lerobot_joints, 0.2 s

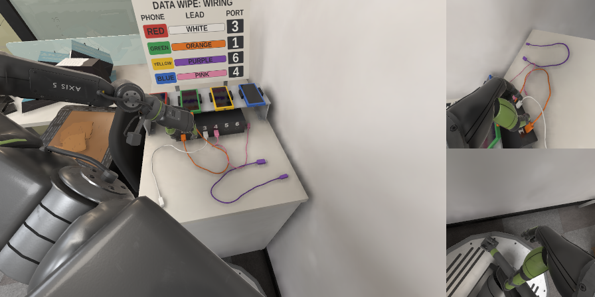R joints -17 3 -2 25 28 0 65, 42 -220 411, 13 57 -81, 9 -82 -57, 96, tips 15 -12 123, 21 106 124, 4 106 125, -13 107 122, -28 104 102. L joints 24 115 -50 128 -69 20 132, 337 393 997, 21 20 -96, -64 77 2, 20, tips 15 -22 124, 15 -71 125, 7 -44 74, -10 -41 66, -21 -39 59. Torso joints 470. Base. Head 37 50. Camera 80 46 1434, 52 38 -77, 60 -80 0
{"right_j1.pos": -16.6, "right_j2.pos": 3.1, "right_j3.pos": -2.0, "right_j4.pos": 25.5, "right_j5.pos": 27.7, "right_j6.pos": 0.0, "right_j7.pos": 65.4, "right_grip.pos": 100, "right_thumb_x.pos": 15.0, "right_thumb_y.pos": -12.1, "right_thumb_z.pos": 123.1, "right_index_x.pos": 21.1, "right_index_y.pos": 105.7, "right_index_z.pos": 124.2, "right_middle_x.pos": 4.0, "right_middle_y.pos": 106.4, "right_middle_z.pos": 125.3, "right_ring_x.pos": -12.5, "right_ring_y.pos": 106.7, "right_ring_z.pos": 121.6, "right_little_x.pos": -28.1, "right_little_y.pos": 104.4, "right_little_z.pos": 102.2, "left_j1.pos": 24.1, "left_j2.pos": 115.4, "left_j3.pos": -50.0, "left_j4.pos": 127.9, "left_j5.pos": -68.8, "left_j6.pos": 19.8, "left_j7.pos": 131.6, "left_grip.pos": 21, "left_thumb_x.pos": 15.3, "left_thumb_y.pos": -22.0, "left_thumb_z.pos": 124.0, "left_index_x.pos": 15.0, "left_index_y.pos": -70.6, "left_index_z.pos": 125.4, "left_middle_x.pos": 6.6, "left_middle_y.pos": -43.6, "left_middle_z.pos": 73.9, "left_ring_x.pos": -10.1, "left_ring_y.pos": -40.7, "left_ring_z.pos": 65.7, "left_little_x.pos": -21.1, "left_little_y.pos": -39.4, "left_little_z.pos": 59.2, "t1.pos": 469.5, "forward.pos": 0.0, "left.pos": 0.0, "turn_left.pos": 0.0, "pan.pos": 36.6, "tilt.pos": 50.0}

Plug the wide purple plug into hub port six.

{"right_j1.pos": -16.6, "right_j2.pos": 2.9, "right_j3.pos": -1.7, "right_j4.pos": 25.5, "right_j5.pos": 27.5, "right_j6.pos": 0.0, "right_j7.pos": 65.2, "right_grip.pos": 100, "right_thumb_x.pos": 14.9, "right_thumb_y.pos": -12.0, "right_thumb_z.pos": 123.1, "right_index_x.pos": 21.1, "right_index_y.pos": 105.6, "right_index_z.pos": 124.3, "right_middle_x.pos": 3.9, "right_middle_y.pos": 106.3, "right_middle_z.pos": 125.3, "right_ring_x.pos": -12.6, "right_ring_y.pos": 106.7, "right_ring_z.pos": 121.6, "right_little_x.pos": -28.1, "right_little_y.pos": 104.3, "right_little_z.pos": 102.2, "left_j1.pos": 25.2, "left_j2.pos": 107.1, "left_j3.pos": -39.7, "left_j4.pos": 127.6, "left_j5.pos": -66.3, "left_j6.pos": 33.8, "left_j7.pos": 124.1, "left_grip.pos": 21, "left_thumb_x.pos": 15.8, "left_thumb_y.pos": -22.6, "left_thumb_z.pos": 124.0, "left_index_x.pos": 14.9, "left_index_y.pos": -70.9, "left_index_z.pos": 125.4, "left_middle_x.pos": 6.5, "left_middle_y.pos": -43.7, "left_middle_z.pos": 74.0, "left_ring_x.pos": -10.1, "left_ring_y.pos": -40.8, "left_ring_z.pos": 65.9, "left_little_x.pos": -20.8, "left_little_y.pos": -39.4, "left_little_z.pos": 59.2, "t1.pos": 469.5, "forward.pos": 0.1, "left.pos": 0.1, "turn_left.pos": 0.0, "pan.pos": 36.6, "tilt.pos": 50.0}
